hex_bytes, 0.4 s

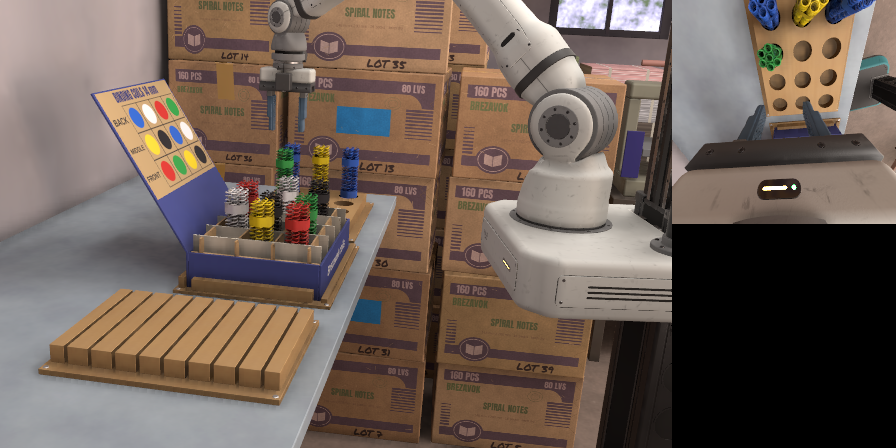R -96 243 1575, 0 100 -1, 98 0 -17, 53. Base. Camera 447, 1 28 96, 100 -4 0

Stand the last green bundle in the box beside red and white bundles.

ABA74891F80080080084A800800800
